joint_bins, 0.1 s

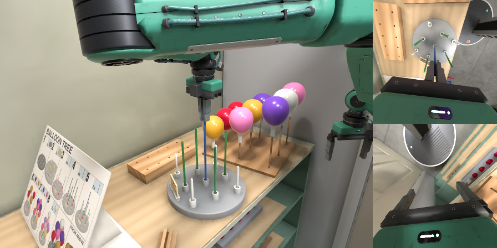R joints -36 -5 -28 137 -21 -105 45, 203 -99 121, 0 0 -100, 50 87 0, 110. L joints 88 72 -101 127 -98 80 -23, 435 334 298, 0 -1 -100, -98 -19 0, 6. Torso joints 883. Base. Camera -136 722 569, 80 -45 -39, -51 -86 -5

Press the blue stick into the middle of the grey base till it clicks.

128 128 128 128 128 128 128 255 127 128 128 128 127 127 128 0 128 128 128 128
